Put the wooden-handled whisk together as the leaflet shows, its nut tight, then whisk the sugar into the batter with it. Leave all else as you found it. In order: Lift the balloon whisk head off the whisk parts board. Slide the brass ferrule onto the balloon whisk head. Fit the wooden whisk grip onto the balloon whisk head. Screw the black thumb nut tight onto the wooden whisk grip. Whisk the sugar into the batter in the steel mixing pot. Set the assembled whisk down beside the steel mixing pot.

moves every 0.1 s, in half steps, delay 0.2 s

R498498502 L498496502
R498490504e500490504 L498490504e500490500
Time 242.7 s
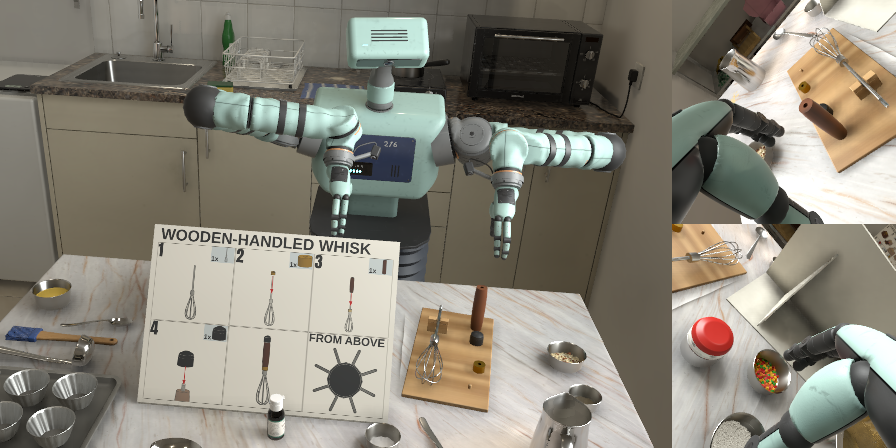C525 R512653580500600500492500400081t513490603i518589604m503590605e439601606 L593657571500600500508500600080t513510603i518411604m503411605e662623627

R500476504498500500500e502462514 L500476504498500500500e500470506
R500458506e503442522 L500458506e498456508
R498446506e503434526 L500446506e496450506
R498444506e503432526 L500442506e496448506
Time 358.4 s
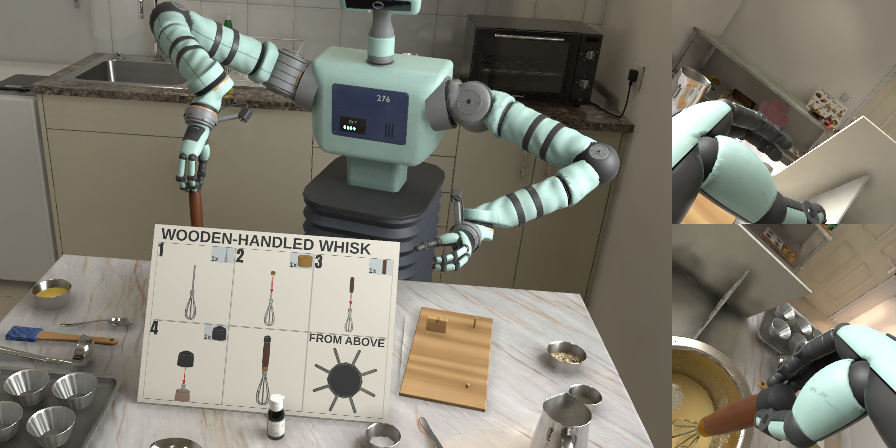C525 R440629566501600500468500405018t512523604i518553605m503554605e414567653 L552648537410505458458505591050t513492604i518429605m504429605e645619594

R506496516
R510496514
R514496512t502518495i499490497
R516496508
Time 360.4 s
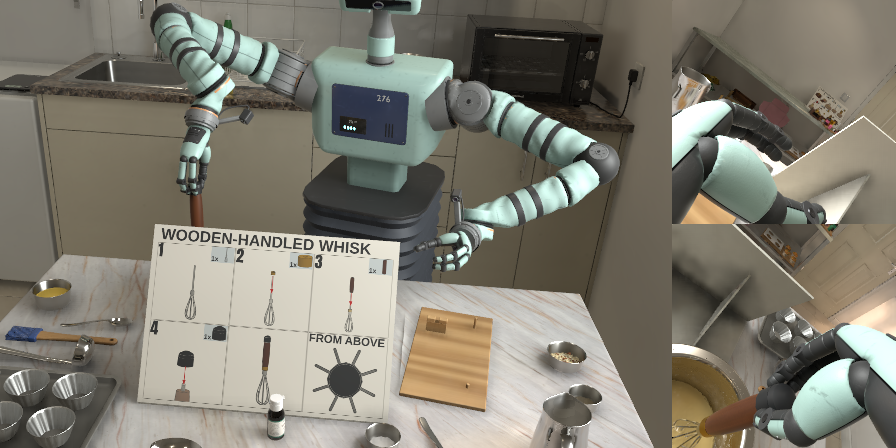C525 R441629562501600500468500405018t513523604i518553605m503554605e415567650 L552648537410505458458505591050t513492604i518429605m504429605e645619594

R495496522
R501496522
R507496522
R511496520
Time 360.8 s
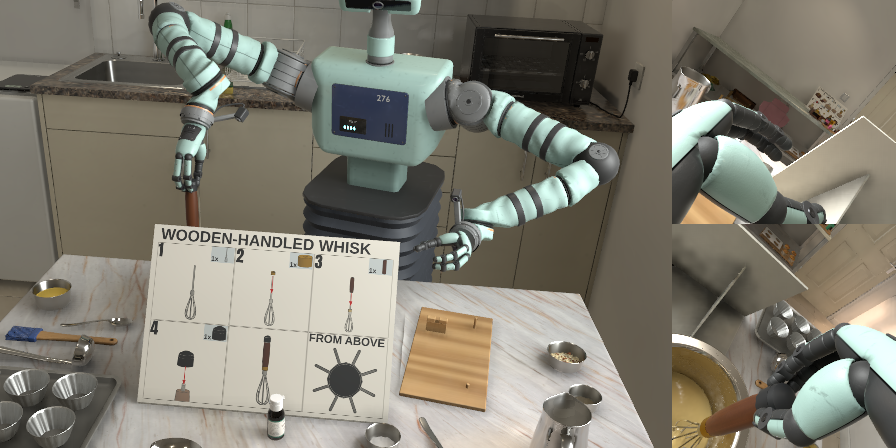C525 R438629566500600500468500405018t513523604i518553605m503554605e413568654 L552648537410505458458505591050t513492604i518429605m504429605e645619594

R516496516
R518496513
R512496506
R506496504
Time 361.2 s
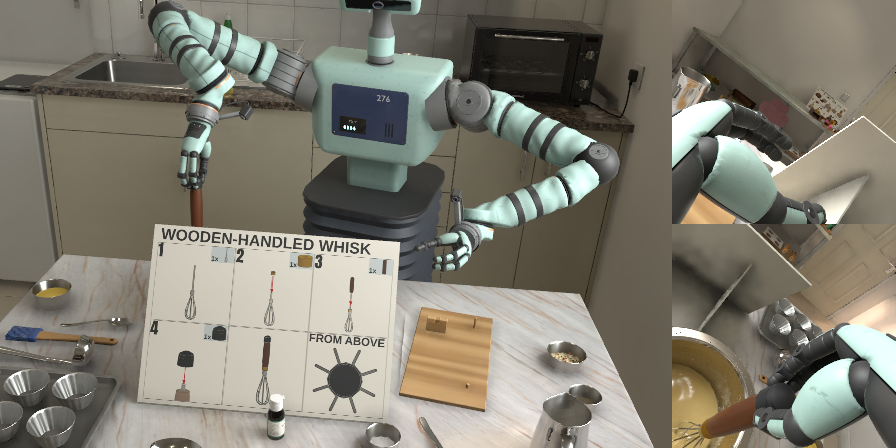C525 R441629570500600500468500405018t513523604i518553605m503554605e412567656 L552648537410505458458505591050t513492604i518429605m504429605e645619594

hold
hold
hold
R510496500
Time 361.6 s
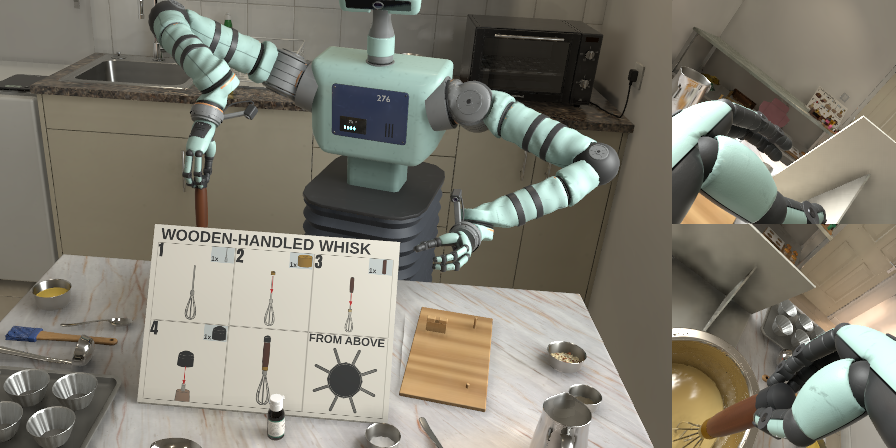C525 R442629571500600500468500405018t513523604i518553605m503554605e412567656 L552648537410505458458505591050t513492604i518429605m504429605e645619594

R520496499500498502500e510492484
R524496495e515490478
R524496489500500500500
R521494483
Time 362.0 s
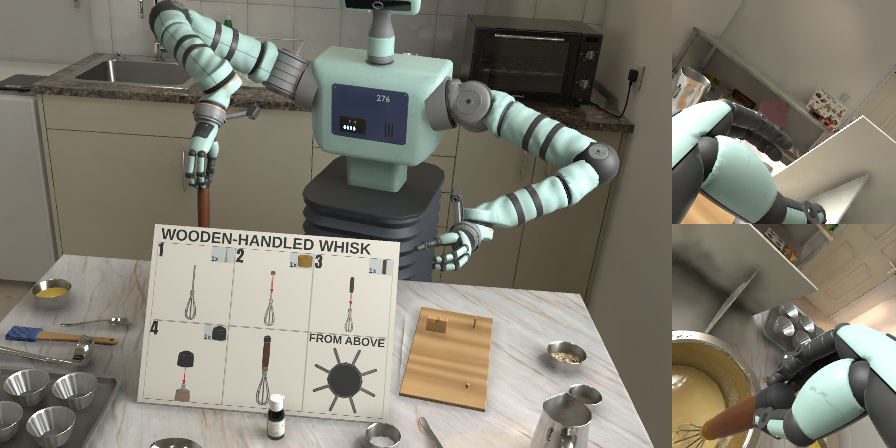C525 R444629570500600500468500405018t513523604i518553605m503554605e413566654 L552648537410505458458505591050t513492604i518429605m504429605e645619594

R515496480
R509496478
R503496476
R495496476
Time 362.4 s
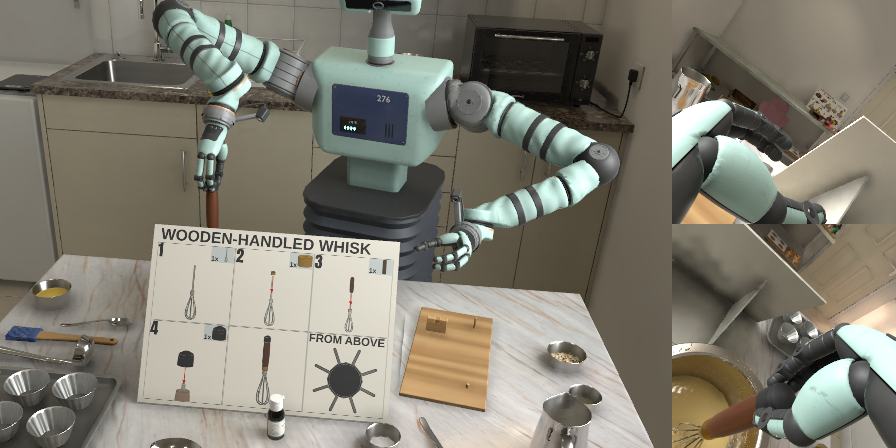C525 R449629566500600500468500405018t513523604i518553605m503554605e416565649 L553648537410505458458505591050t513492604i518429605m504429605e645619594

R489496478
R483496481
R478496485
R476496491
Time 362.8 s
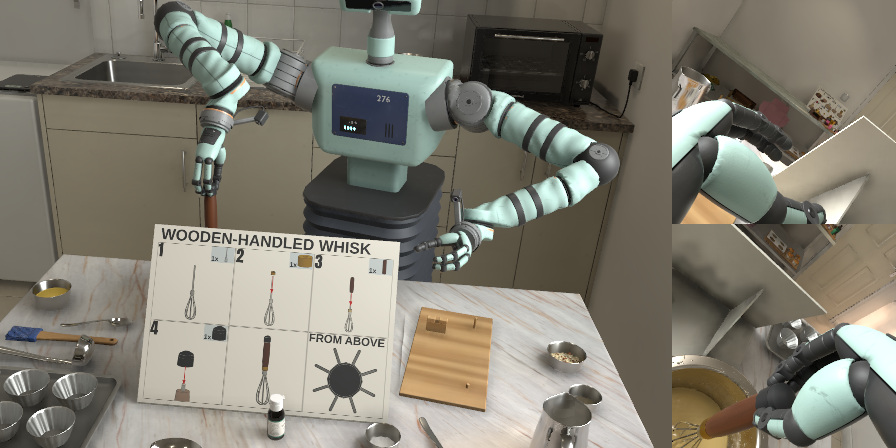C525 R448629560500600500468500405018t513523604i518553605m503554605e418566645 L553648537410505458458505591050t513492604i518429605m504429605e645619594

R474496495
R472496503t501518494
R472496509
R476496515
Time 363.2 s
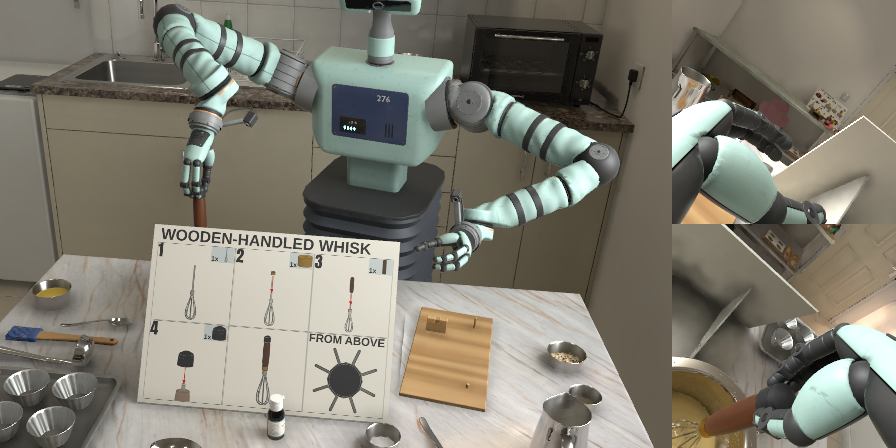C525 R443629557500600500468500405018t513523604i518553605m503554605e417567645 L552648537410505458458505591050t513492604i518429605m504429605e645619594

R481496521
R485496528
R491496530
R497496530
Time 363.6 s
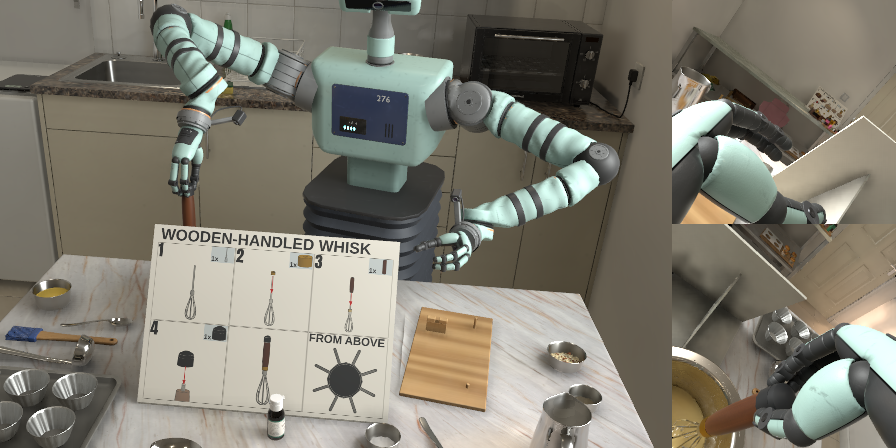C525 R437629560500600500468500405018t513523604i518553605m503554605e415568649 L552648537410505458458505591050t513492604i518429605m504429605e645619594

R503496532
R511498530
R519498527
R525496523
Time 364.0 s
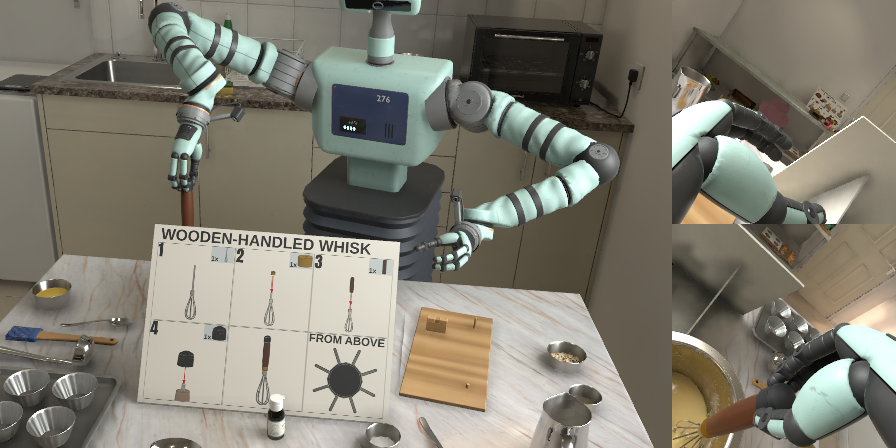C525 R436629566500600500468500405018t513523604i518553605m503554605e412568655 L552648537410505458458505591050t513492604i518429605m504429605e645619594

R530494517
R532496511
R532498505
R534496497
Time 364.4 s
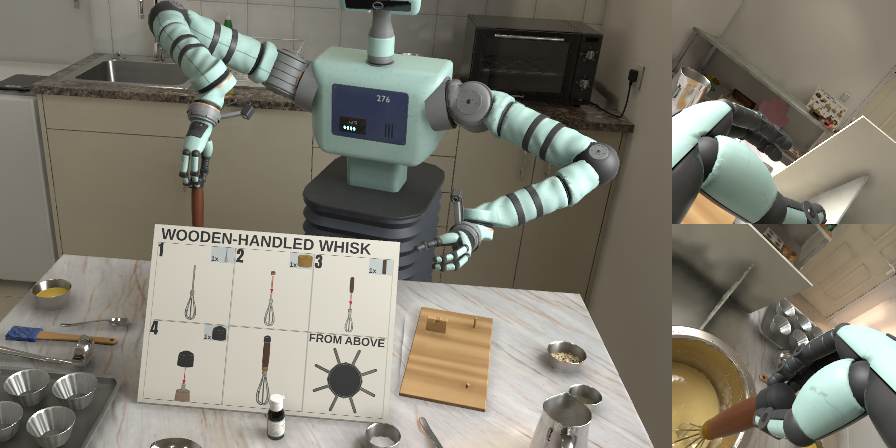C525 R442629571500600500468500405018t513523604i518553605m503554605e412567656 L552648537410505458458505591050t513492604i518429605m504429605e645619594

R534496489
R529496483
R525496477
R519496471
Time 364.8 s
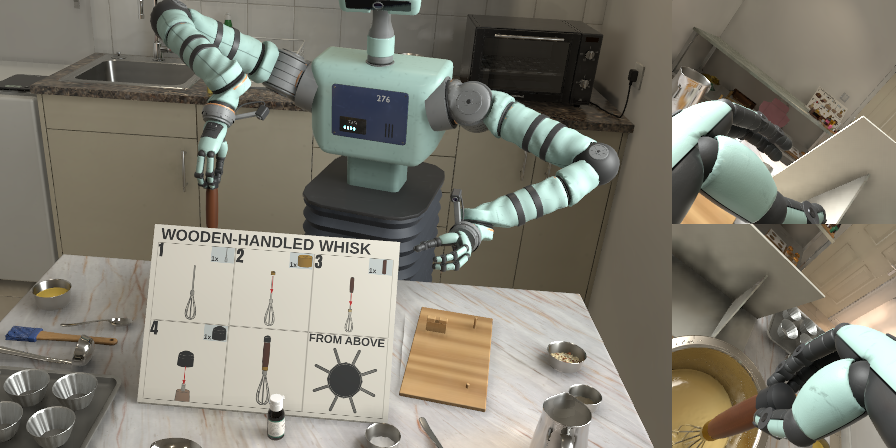C525 R449629570500600500468500405018t513523604i518553605m503554605e415566652 L552648537410505458458505591050t513492604i518429605m504429605e645619594

R511496468e519498469
R503496468e517500472
R497496466t500517494i499489496m501493497e515502474
R487496468e509508478
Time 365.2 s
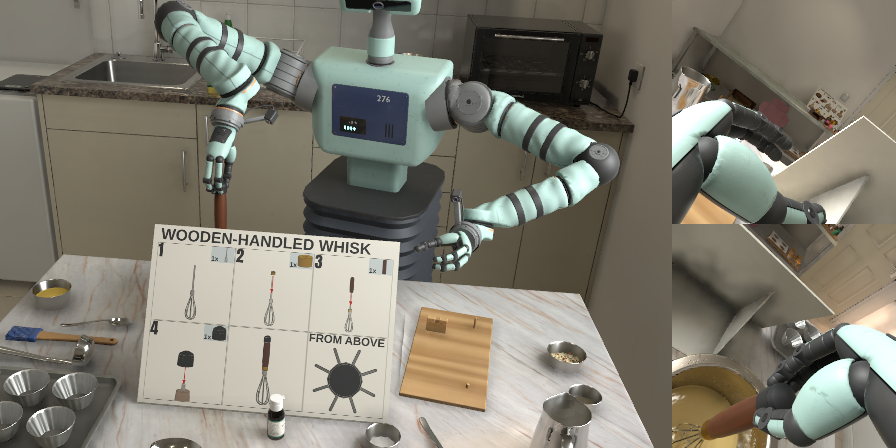C525 R453629563500600501468501405018t513523604i518553605m503554605e419565645 L552648537410505458458505591050t513492604i518429605m504429605e645619594

R479496471
R473496477
R467496483
R462496491
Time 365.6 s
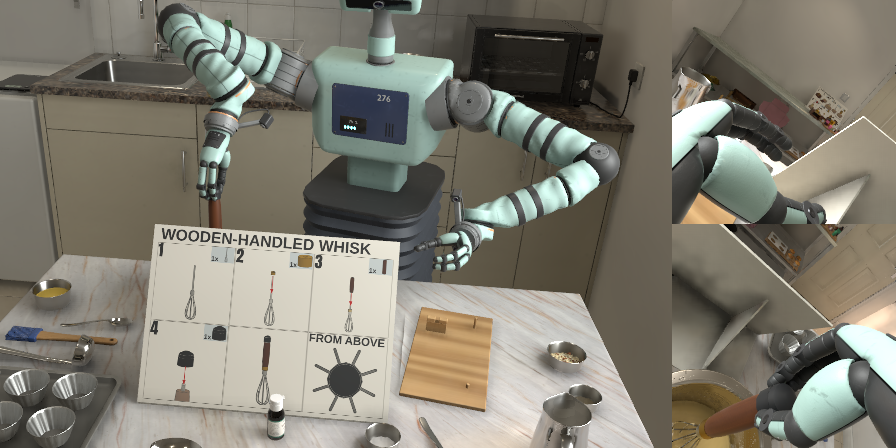C525 R451629555500600501468501405018t511523604i518552605m504554605e421566640 L553648537410505458458505591050t513492604i518429605m504429605e645619594

R462496499
R462496509t503518495
R463496517
R467496525
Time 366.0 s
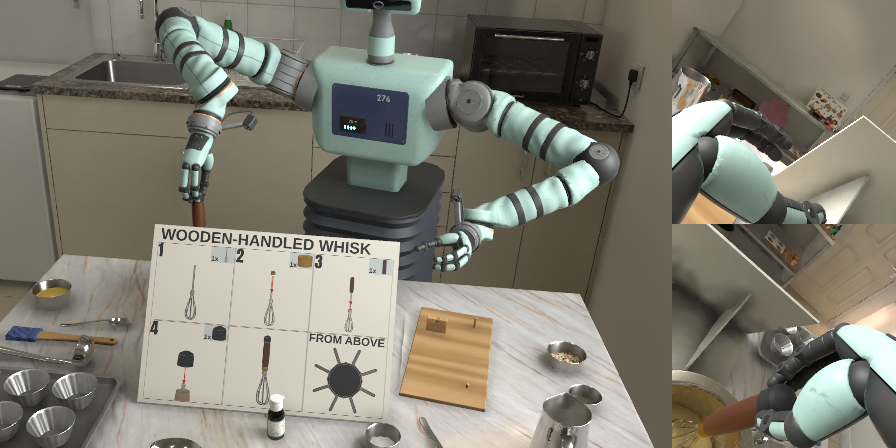C525 R443629552500600500468500405018t511523604i518552605m504554605e419568641 L552648537410505458458505591050t513492604i518429605m504429605e645619594

R473496533
R483496539
R491496542
R501496544
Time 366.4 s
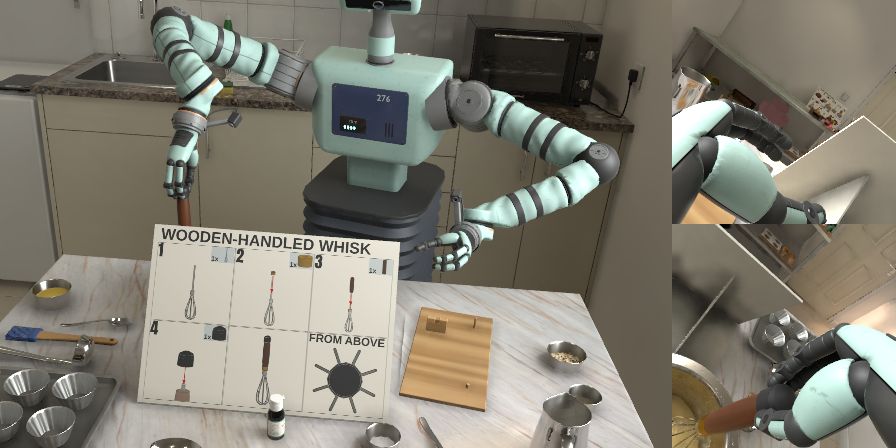C525 R436629557500600500468500405018t512523604i518552605m504554605e415569647 L552648537410505458458505591050t513492604i518429605m504429605e645619594

R511496542
R521496539
R529496535
R535498527
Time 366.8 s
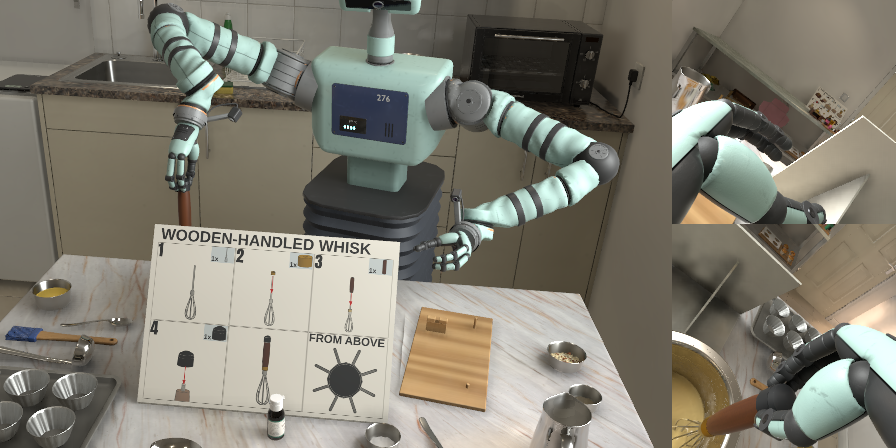C525 R435629566500600500468500405018t512523604i518552605m504554605e412568655 L552648537410505458458505591050t513492604i518429605m504429605e645619594

R539498519
R526496511t504518494m500493498
hold
hold
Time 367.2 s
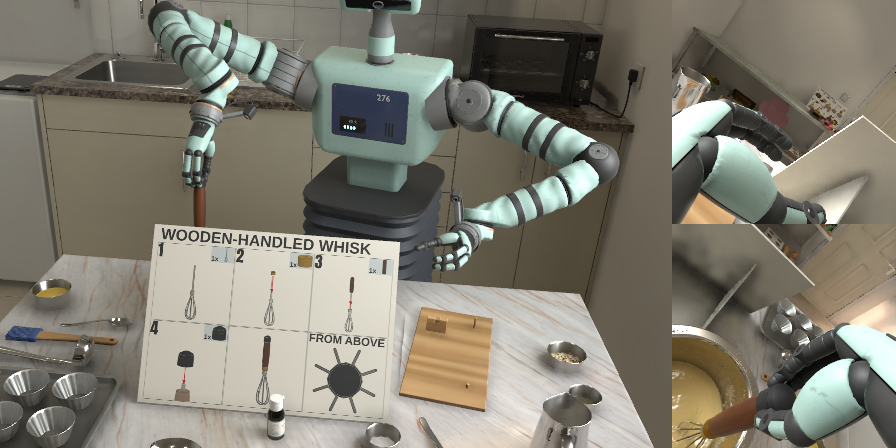C525 R443629572500600500468500405018t512523604i518552605m504554605e412567656 L552648537410505458458505591050t513492604i518429605m504429605e645619594

hold
hold
hold
R522496501
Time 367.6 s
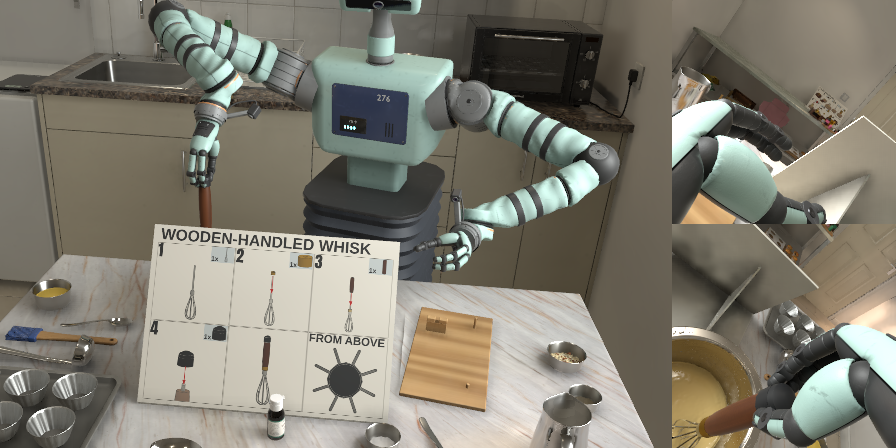C525 R444629572500600500468500405018t513523604i518553605m503554605e412567656 L552648537410505458458505591050t513492604i518429605m504429605e645619594

R540496495
R544496485
R541496475500500498500
R531498467
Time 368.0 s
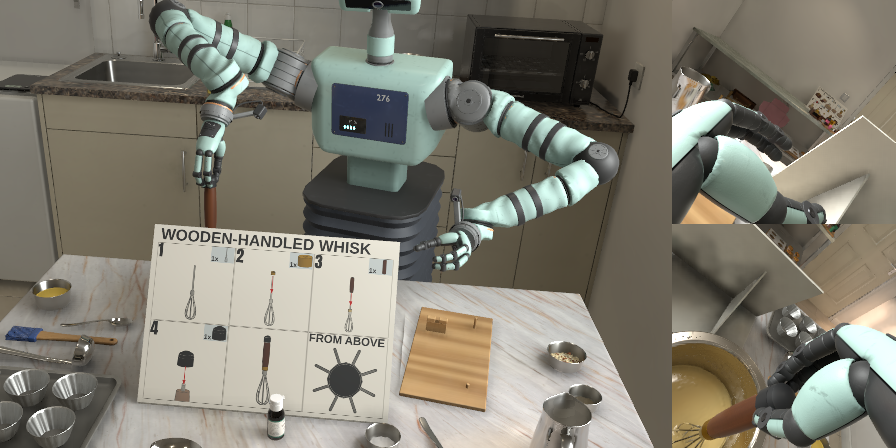C525 R448629572500600500468500405018t514523604i518553605m503554605e414566653 L552648537410505458458505591050t513492604i518429605m504429605e645619594

R521498461t501518494m501493497e527496457
R509496454
R497496452
R483496455
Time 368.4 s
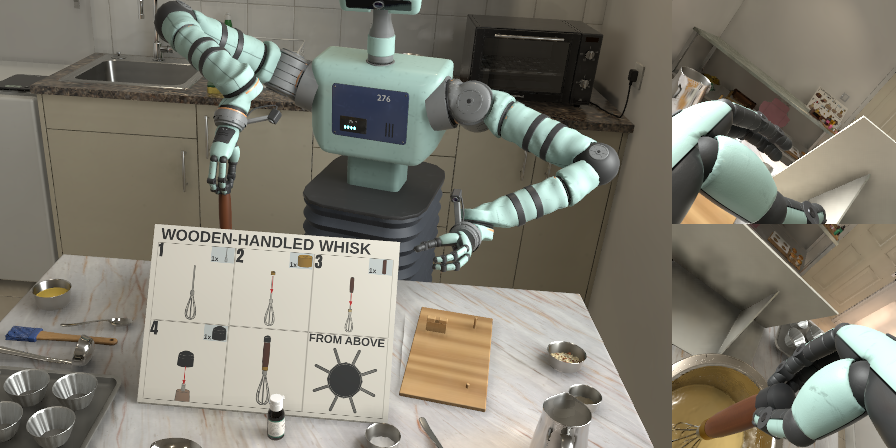C525 R455630564501600501468501405018t514523604i518553605m503554605e419565644 L552648537410505458458505591050t513492604i518429605m504429605e645619594

R471496461
R459496471
R449496482
R444496498
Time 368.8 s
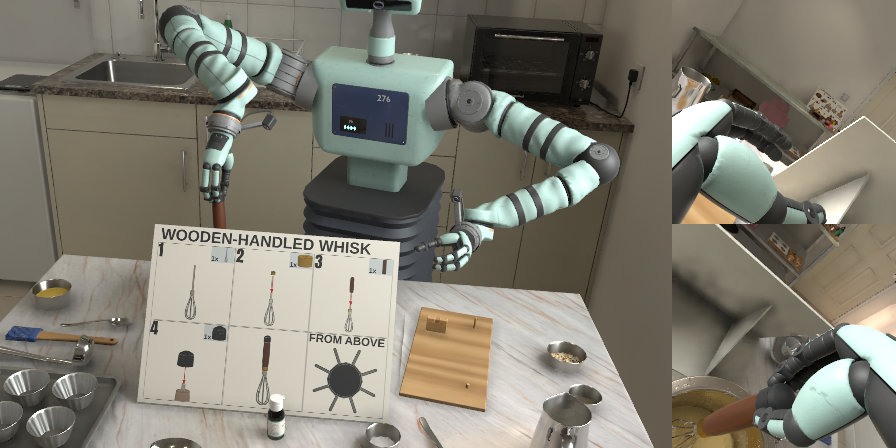C525 R452629553501600501468501405018t513523604i518553605m504554605e422567638 L553648537410505458458505591050t513492604i518429605m504429605e645619594

R444496512
R449496528
R459496545
R474496555
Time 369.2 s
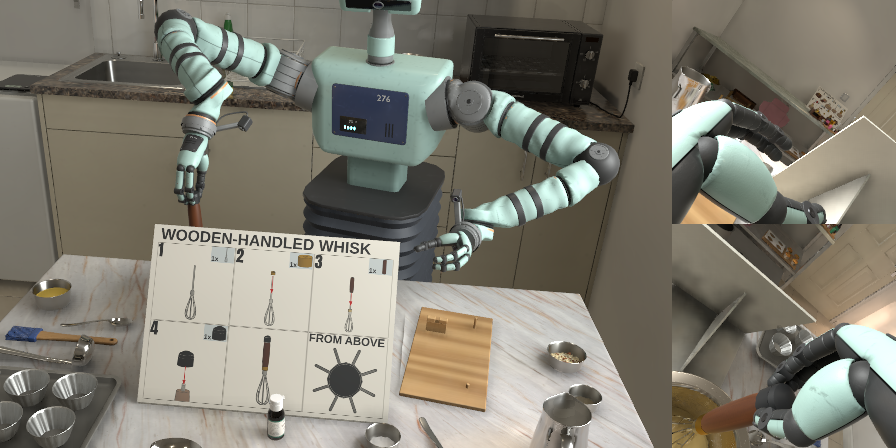C525 R440630551501600500468501405018t513523604i518553605m504554605e418569641 L553648537410505458458505591050t513492604i518429605m504429605e645619594

R490496562
R510496562
R528496557
R547496543
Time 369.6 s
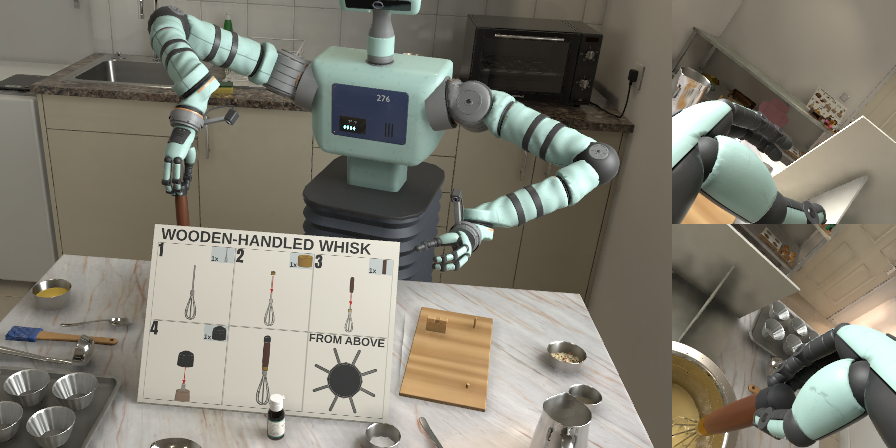C525 R434630563501600500468500405018t513523604i518553605m504554605e412569653 L552648537410505458458505591050t513492604i518429605m504429605e645619594

R561496528
R568496506
R567498484
R553496462
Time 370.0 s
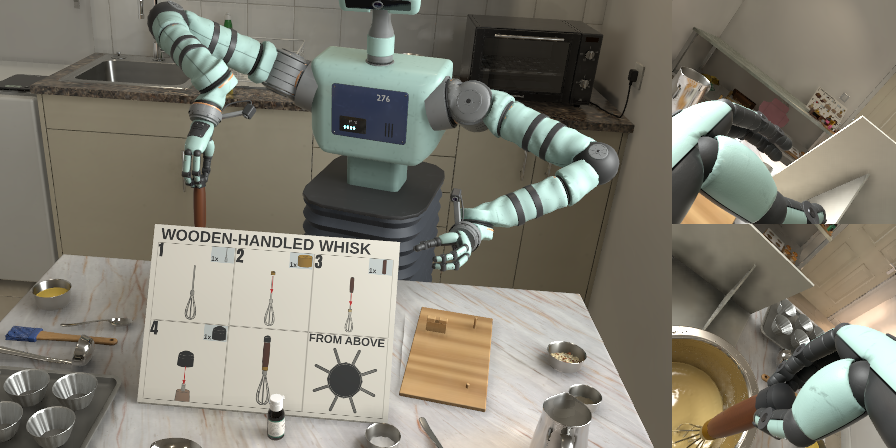C525 R443629572500600500468500405018t513523604i518553605m504554605e412567656 L552648537410505458458505591050t513492604i518429605m504429605e645619594

R538496445
R514496436
R490496438
R464496447
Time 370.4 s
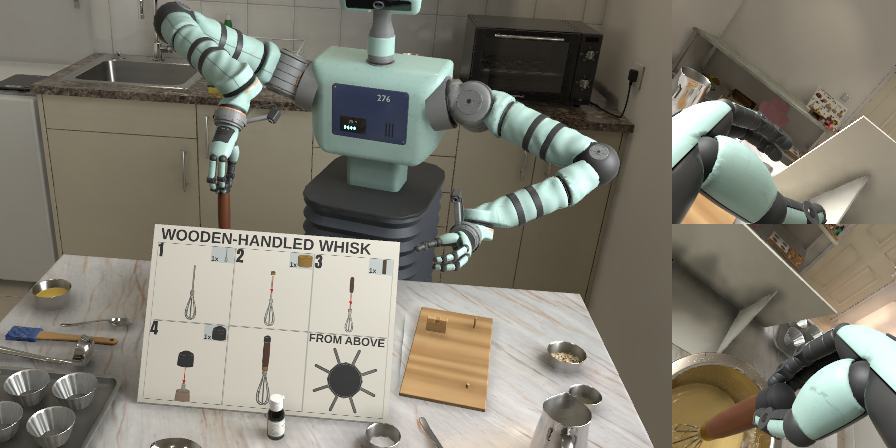C525 R455630564500600501468501405018t513523604i518553605m504554605e418566644 L552648537410505458458505591050t513492604i518429605m504429605e645619594

R443496460
R432496484
R428496508
R435496534
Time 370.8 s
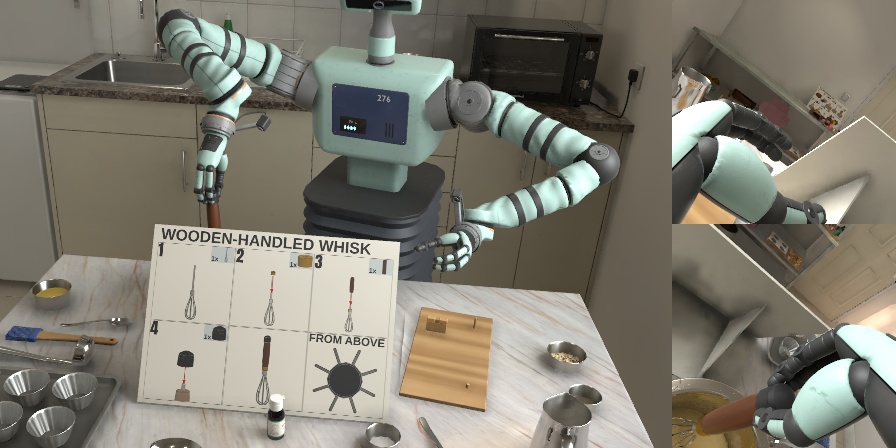C525 R449630551501600501468501405018t513523604i518553605m504554605e421569638 L553648537410505458458505591050t513492604i518429605m504429605e645619594

R450496555
R476496569e476490557
R502496574
R530496565
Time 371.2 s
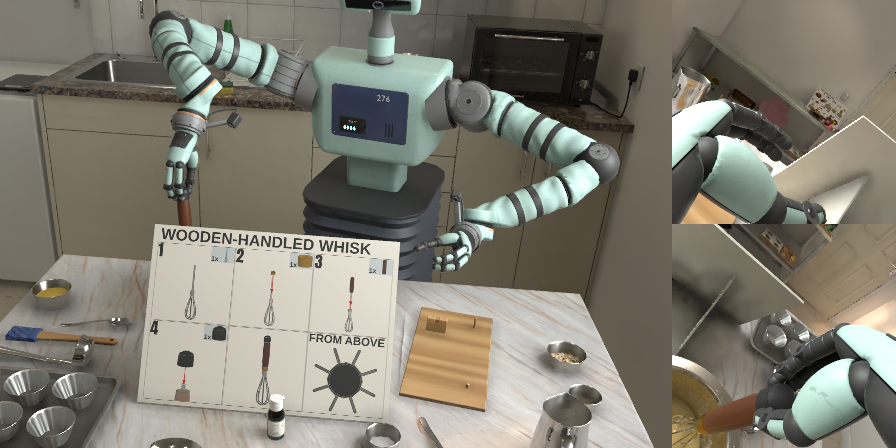C525 R435630557501600500468500405018t513523604i518553605m504554605e414571648 L552648537410505458458505591050t513492604i518429605m504429605e645619594

R552496552
R569496528
R576498500
R567498470
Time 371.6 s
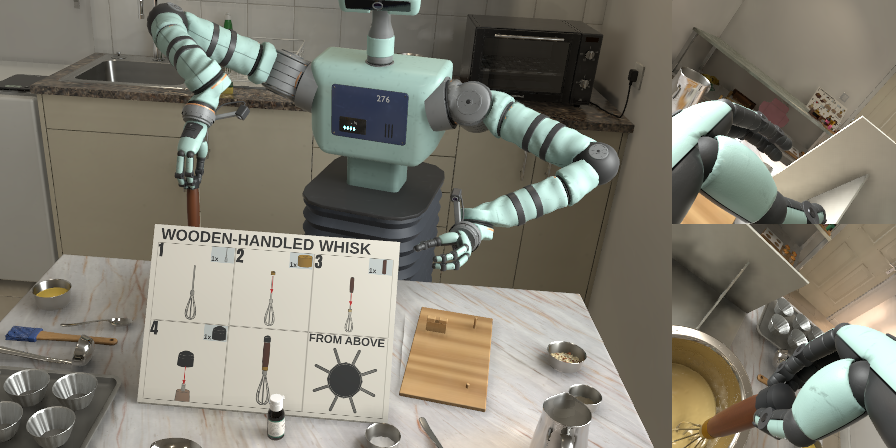C525 R440630571500600499468499405018t513523604i518553605m504554605e411568657 L552648537410505458458505591050t513492604i518429605m504429605e645619594

R552496448
R524496435
R496496430
R464496439
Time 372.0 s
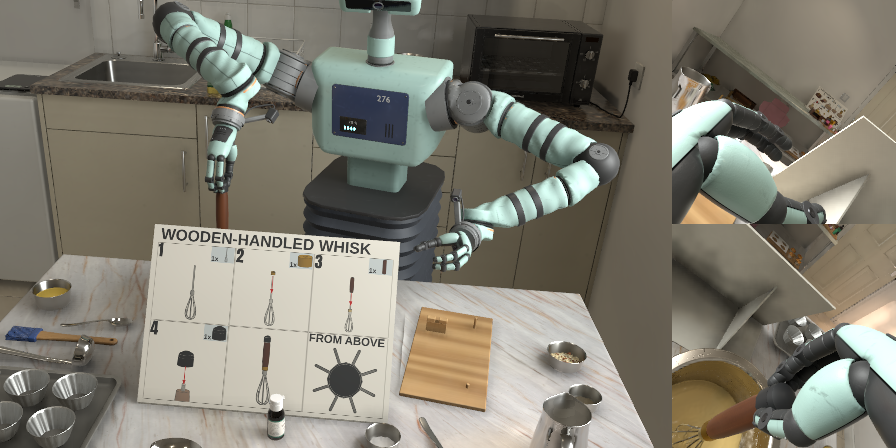C525 R454630565500600501468501405018t513523604i518553605m504554605e418566645 L552648537410505458458505591050t513492604i518429605m504429605e645620594

R439496456
R424496486
R421496516
R435496546
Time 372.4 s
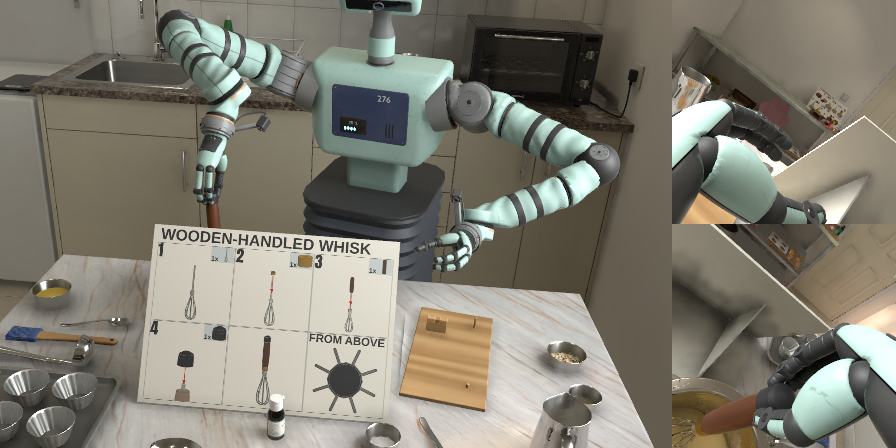C525 R448630551501600501468501405018t513523604i518553605m504554605e420569638 L553648537410505458458505591050t513492604i518429605m504429605e645619594

R456496569
R490496578
R522496577
R552498558
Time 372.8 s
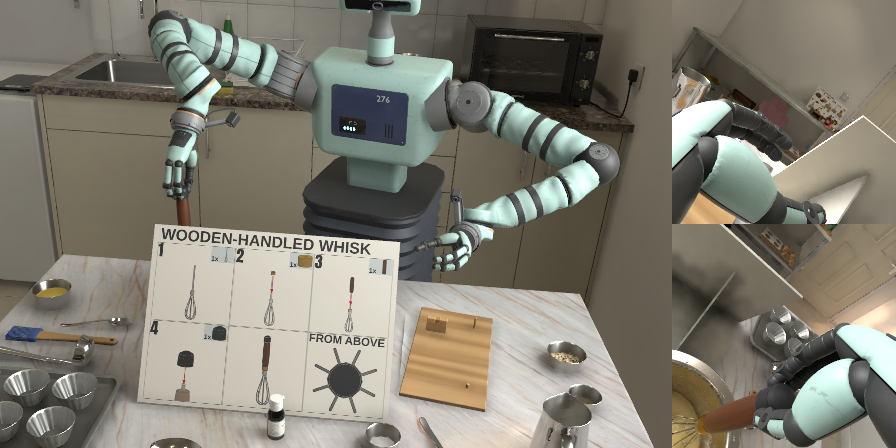C525 R435630559501600500468500405018t513523604i518553605m504554605e413571650 L552648537410505458458505591050t513492604i518429605m504429605e646619594

R573496532e514480486
R578496496
R571496464
R546498441
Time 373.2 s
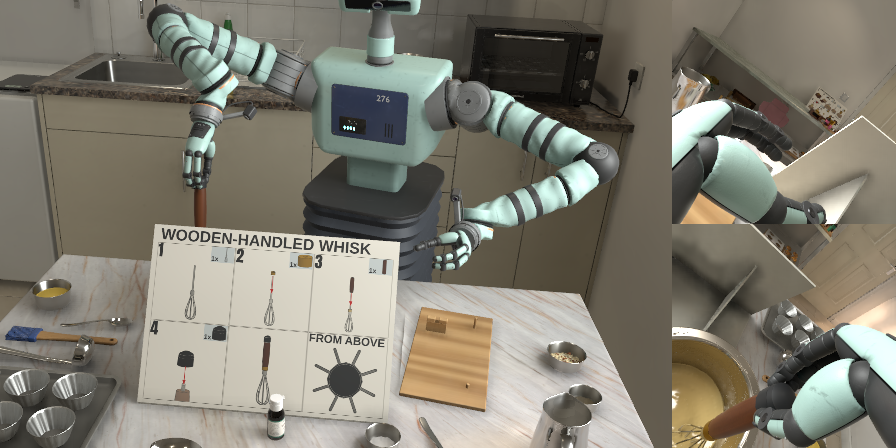C525 R444630572500600500468500405018t513523604i518553605m504554605e412568655 L552648537410505458458505591050t513492604i518429605m504429605e645619594

R518496433
R503496458
hold
R498494504
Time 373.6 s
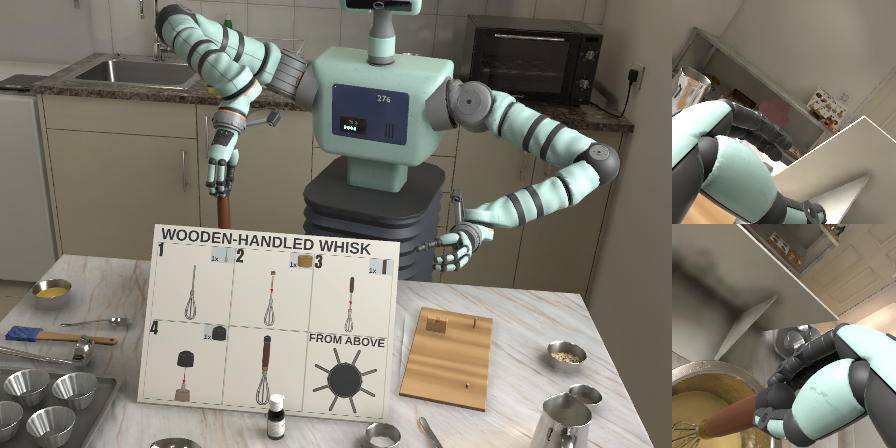C525 R455630560501600501468501405018t513523604i518553605m504554605e419567641 L553648536410505458458505591050t513492604i518429605m504429605e645619594

hold
hold
hold
R498498500
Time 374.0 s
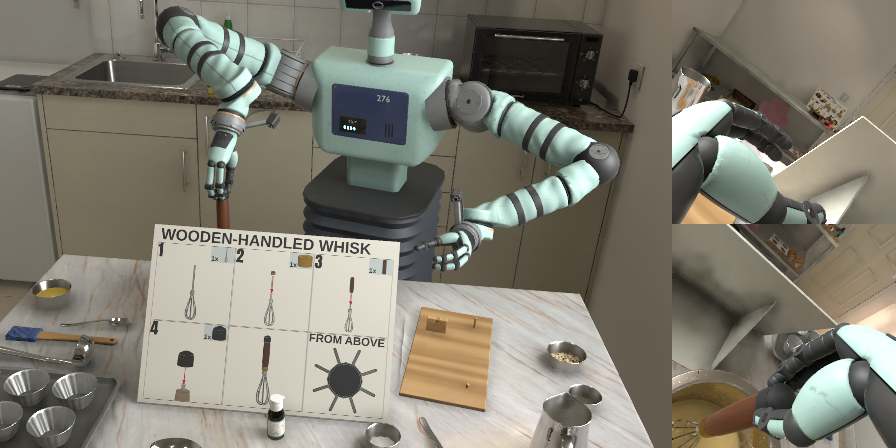C525 R455630558501600500468500405018t513523604i518553605m504554605e420567640 L552648537410505458458505591050t513492604i518429605m504429605e645619594

hold
hold
hold
R475494481498502502500
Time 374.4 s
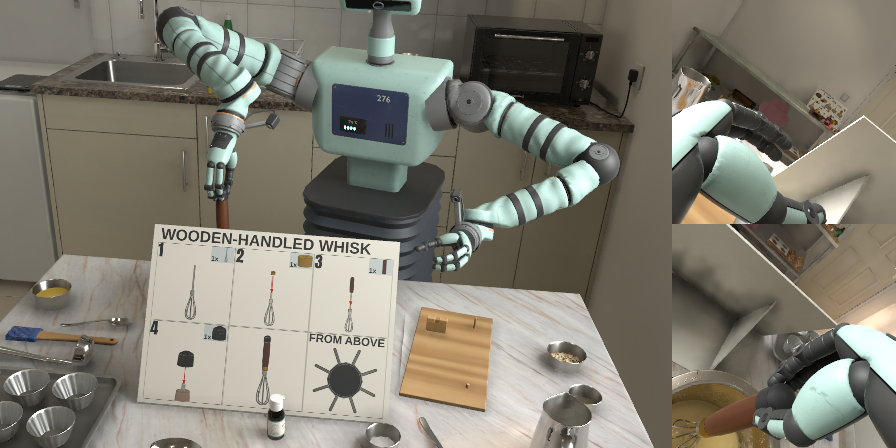C525 R454630558501600500468500405018t513523604i518553605m504554605e420568640 L553648537410505458458505591050t513492604i518429605m504429605e645619594

R447494464
R433498480
R430498510
R443494542
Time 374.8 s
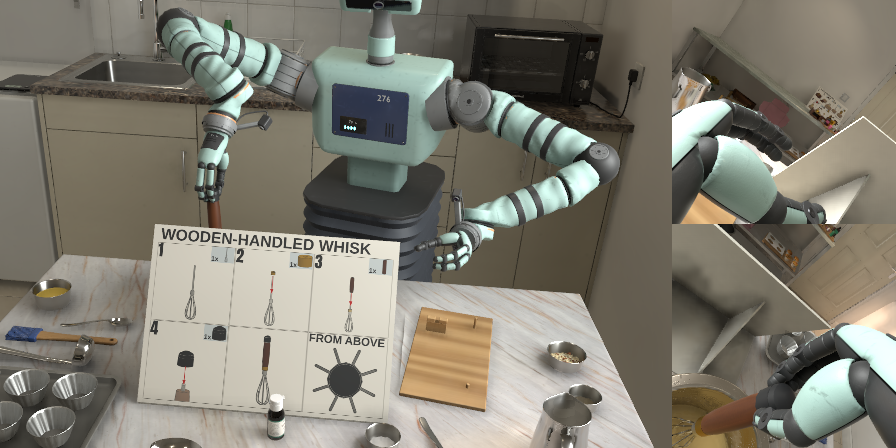C525 R449630553500600500467500405018t513523604i518553605m504554605e420569639 L553648537410505458458505591050t513492604i518429605m504429605e645619594

R464494563
R498496568
R528498563
R553498538
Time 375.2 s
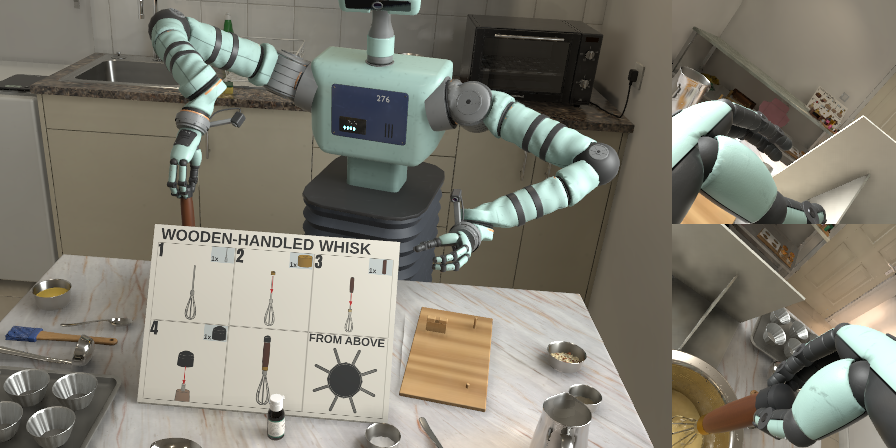C525 R437630560500600499468499405018t513523604i518553605m504554605e413570650 L552648537410505458458505591050t513492604i518429605m504429605e646619594

R564498510
R559498480
R541496455
R512496446
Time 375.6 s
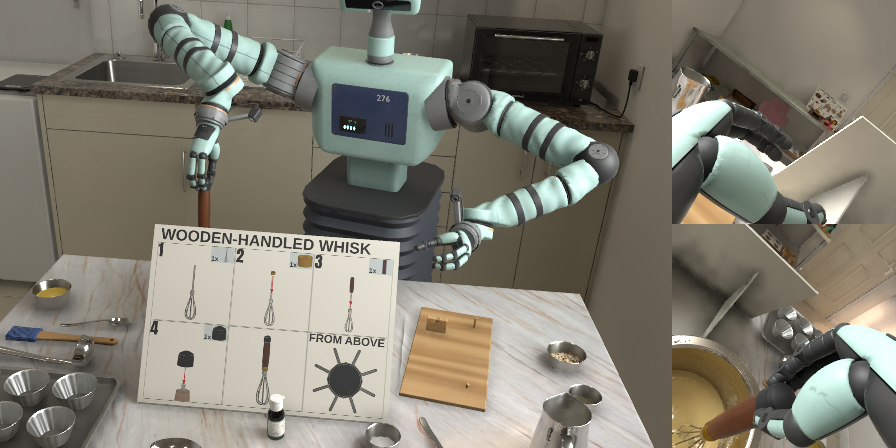C525 R446630568500600499467499405018t513523604i518553605m504554605e413568652 L552648537410505458458505591050t513492604i518429605m504429605e645619594

R482496449
R457496469
R444494492
R445494520t500518494i499490496
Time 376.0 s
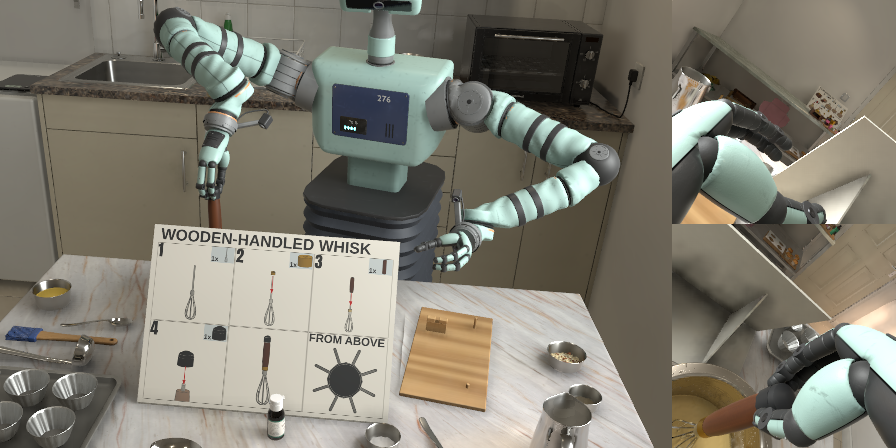C525 R449630557500600500467500405018t513523604i518553605m504554605e418569642 L553648536410505458458505591050t513492604i518429605m504429605e645619594

R457496545
R486498560
R518496561
R547496541e504484508
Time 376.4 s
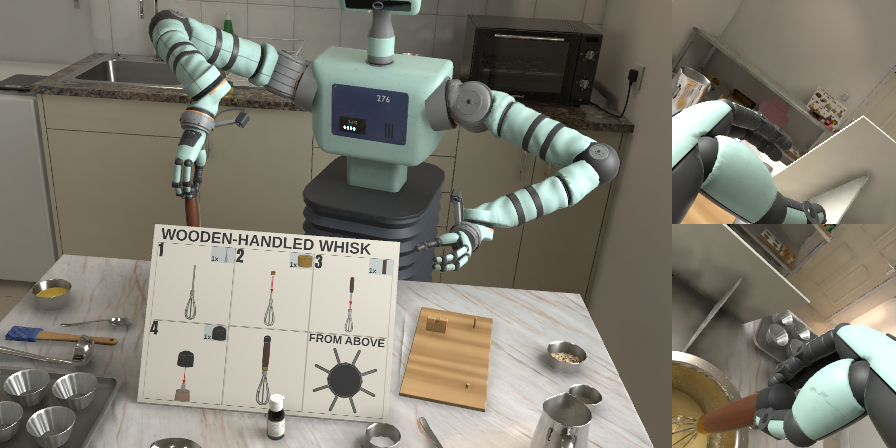C525 R438630560500600499467499405018t512523604i517553605m504554605e414570649 L552648537410505458458505591050t513492604i518429605m504429605e645619594

R564496516
R563496482
R549496453
R518498437
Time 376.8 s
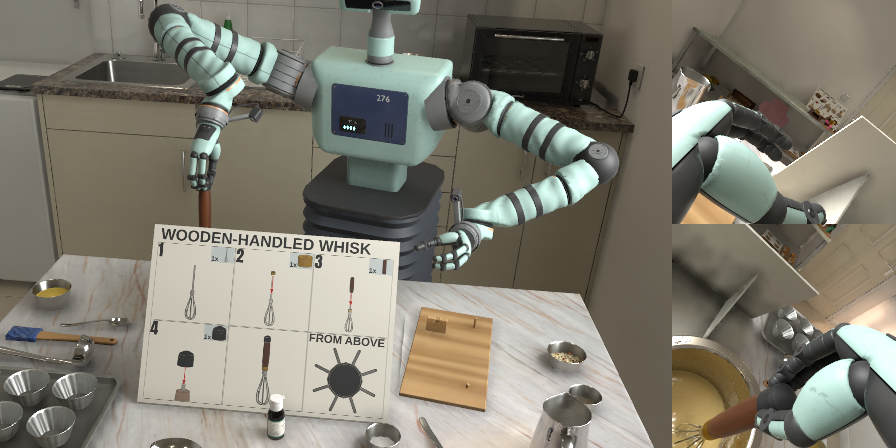C525 R447630569500600499467499405018t512523604i517553605m504555605e414568652 L552648537410505458458505591050t513492604i518429605m504429605e645619594

R484496433t503518494i500490497
R449494452
R427496482
R423496518
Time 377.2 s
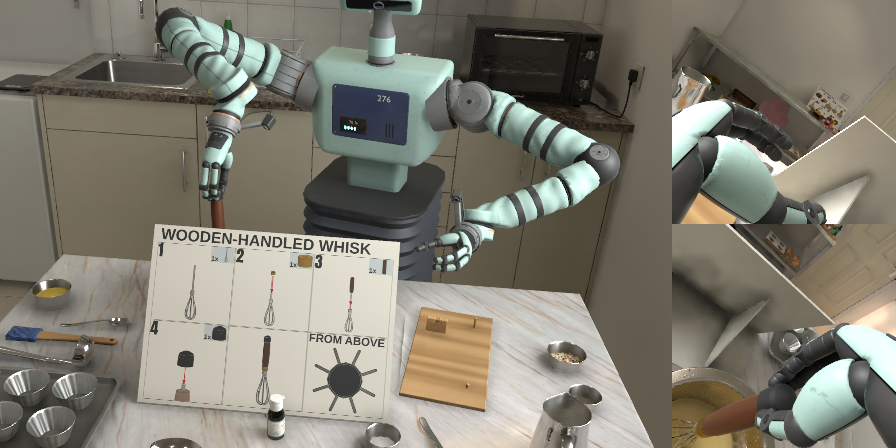C525 R451630555500600500467500405018t511523604i517553605m504555605e420569640 L553648536410505458458505591050t513492604i518429605m504429605e645619594

R436496550
R468494575
R503496584
R544496569
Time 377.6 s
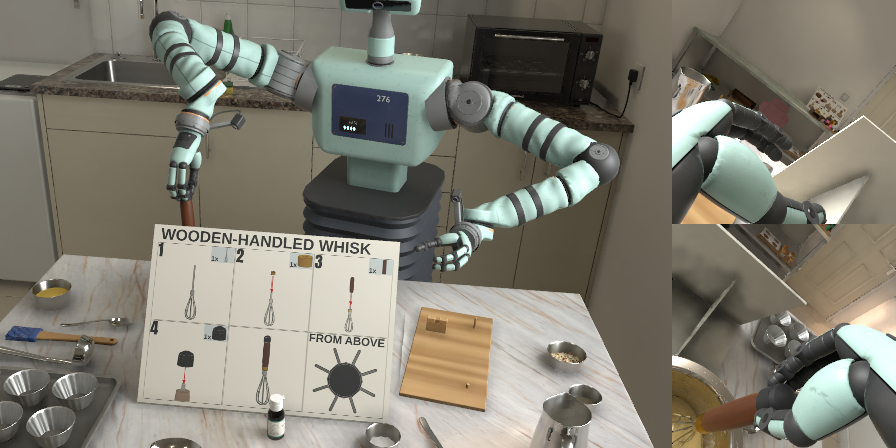C525 R436630557500600499467499405018t512523604i518553605m504555605e414571648 L552648537410505458458505591050t513492604i518429605m504429605e646619594

R573496544
R584496505
R579498468
R552498438
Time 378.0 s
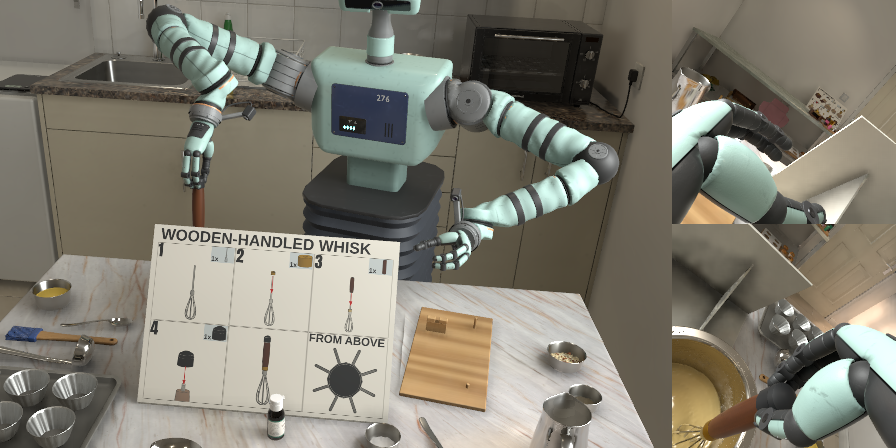C525 R444630572500600499467499405018t512523604i518553605m504555605e411569656 L552648537410505458458505591050t513492604i518429605m504429605e645619594

R520496421
R480496425
R444494440
R421494474
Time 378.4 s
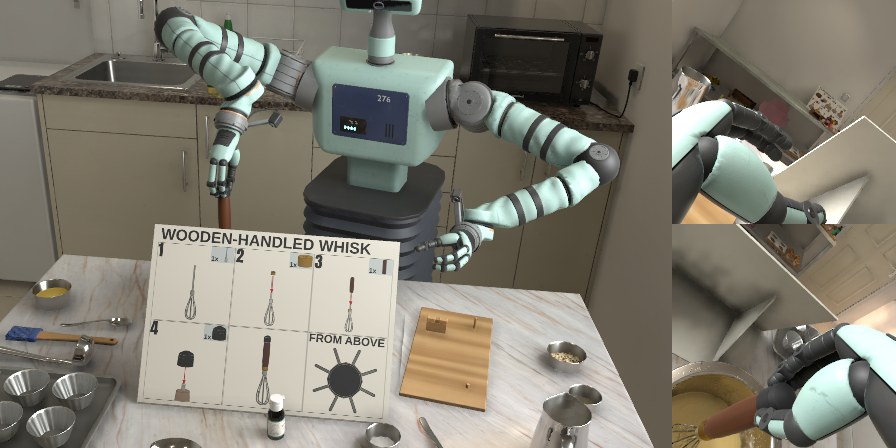C525 R455630559500600500467500406018t512523604i518553605m504555605e419569641 L553648536410505458458505591050t513492604i518429605m504429605e645619594

R412496511
R427496548e466498557
R452496575
R493496586t503517495m500492497
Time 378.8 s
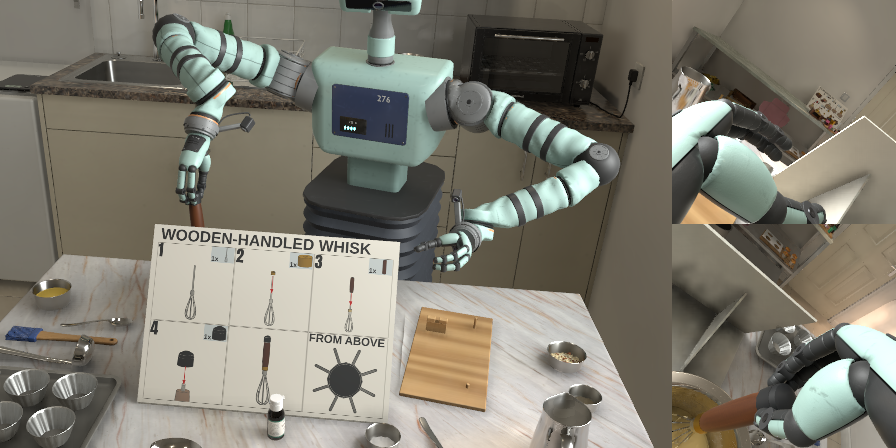C525 R440630552500600500467500405018t512523604i518553605m504555605e417572642 L553648537410505458458505591050t513492604i518429605m504429605e645619594

R532496581
R562496556
R583496525
R583496483
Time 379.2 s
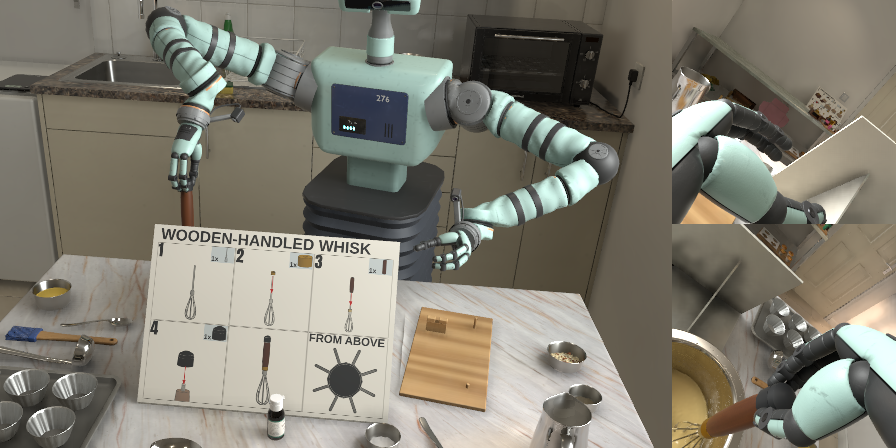C525 R437630569500600498468498405018t513523604i518553605m504554605e411570656 L552648537410505458458505591050t513492604i518429605m504429605e646619594

R568498448
R536496427
R498496420
R458496433
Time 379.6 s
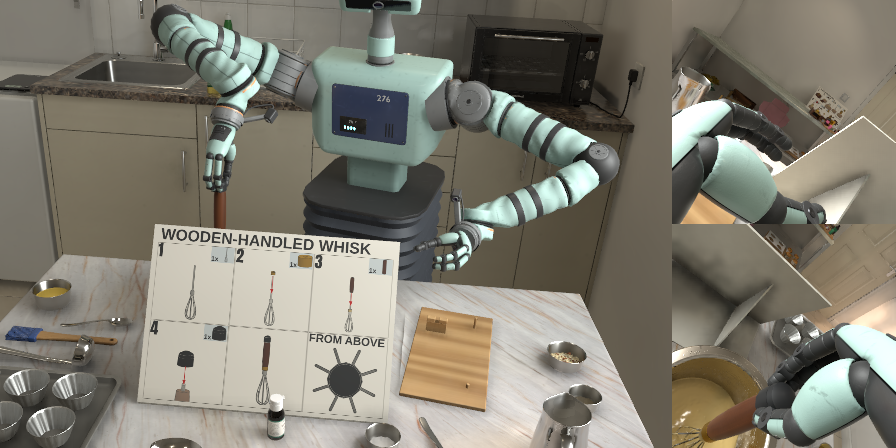C525 R454630566500600500467499405018t514523604i518553605m504554605e416568646 L552648537410505458458505591050t513492604i518429605m504429605e645620594

R429494456
R414494495
R417496533
R444496564
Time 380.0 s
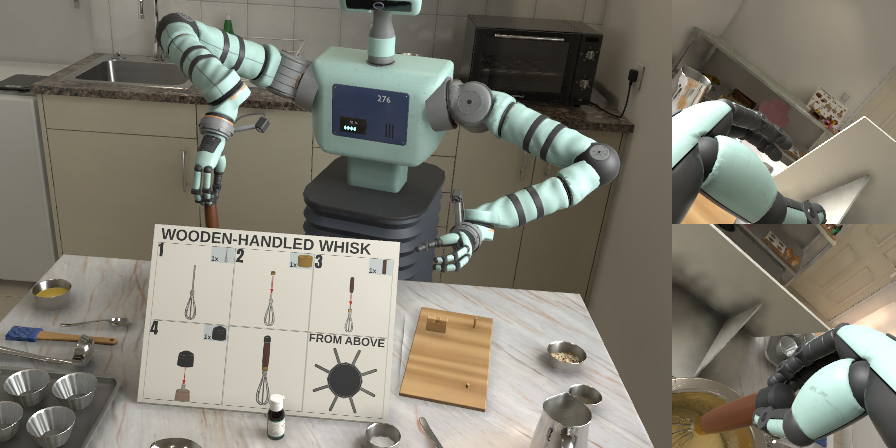C525 R447630551500600500467500405018t514523604i518553605m504554605e419571638 L553648536410505458458505591050t513492604i518429605m504429605e645619594

R474496575
R492496552
hold
hold
